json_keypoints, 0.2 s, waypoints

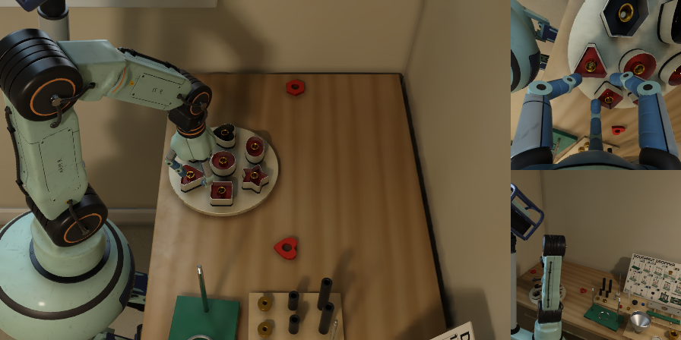R 196 168 877, 1 1 -100, 100 5 1, 48, tips 0 -32 147, 28 16 147, -28 16 147. Base. Camera 334 -651 1987, -1 60 -80, 100 1 0
{"arm": {"points": [194.9, 167.0, 997.2, 161.6, 166.3, 877.0, 229.5, 169.9, 877.4], "thumb": [0.0, -31.9, 146.8], "index": [28.0, 15.8, 147.1], "middle": [-27.9, 15.9, 146.8]}, "base": [0.0, 0.0, 0.000]}

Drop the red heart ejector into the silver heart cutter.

{"arm": {"points": [233.1, 139.1, 1003.2, 197.7, 130.9, 883.0, 269.8, 147.6, 883.4], "thumb": [0.0, -35.2, 146.8], "index": [30.4, 17.3, 147.0], "middle": [-30.3, 17.4, 146.7]}, "base": [0.0, 0.1, 0.000]}
